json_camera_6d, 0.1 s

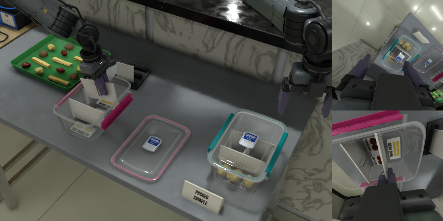R -200 -67 1353, 21 78 59, 49 -61 63, 6. L 330 -4 997, -1 73 69, -100 -6 6, 94. Base. Camera 1778, 1 -73 -69
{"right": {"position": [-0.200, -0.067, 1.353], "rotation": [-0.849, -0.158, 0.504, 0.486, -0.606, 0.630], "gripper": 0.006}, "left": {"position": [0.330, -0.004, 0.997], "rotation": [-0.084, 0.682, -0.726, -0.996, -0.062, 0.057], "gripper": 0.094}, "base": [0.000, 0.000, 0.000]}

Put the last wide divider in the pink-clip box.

{"right": {"position": [-0.198, -0.060, 1.358], "rotation": [-0.860, -0.203, 0.468, 0.487, -0.604, 0.631], "gripper": 0.000}, "left": {"position": [0.330, -0.003, 0.996], "rotation": [-0.084, 0.682, -0.726, -0.996, -0.062, 0.057], "gripper": 0.094}, "base": [0.000, 0.000, 0.000]}
